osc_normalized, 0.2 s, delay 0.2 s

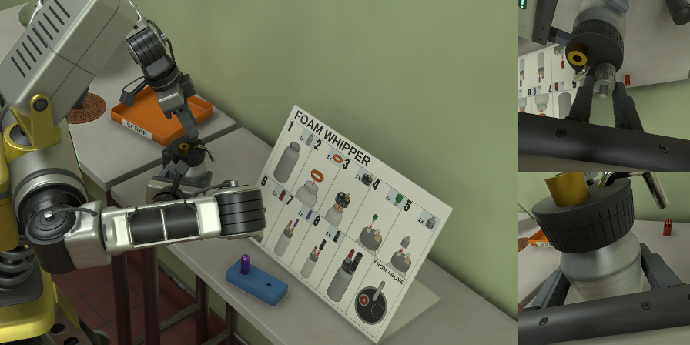R 354 99 107, 50 85 -19, 86 -51 0, 78. L 364 112 221, 41 -8 -91, 19 98 0, 24. Base. Camera -15 -1306 1262, 28 74 -62, 95 -31 5

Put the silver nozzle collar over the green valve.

[0.000, 0.000, 0.000, 0.000, 0.000, 0.000, -0.27, 0.000, 0.000, 0.000, 0.000, 0.000, 0.000, 0.34, 0.000, 0.000, 0.000]
